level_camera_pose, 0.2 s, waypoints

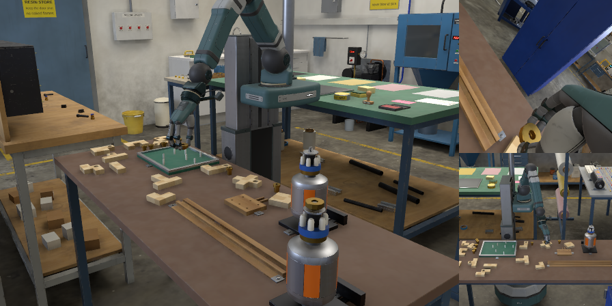R -155 374 1326, 0 100 0, -60 0 -80, 27, tips 15 24 124, 21 66 125, 4 67 125. Base. Camera 569, -1 29 96, 100 2 0
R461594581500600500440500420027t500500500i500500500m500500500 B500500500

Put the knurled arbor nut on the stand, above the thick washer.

R474589575500600500448500415012t501515497i499490497m500495498
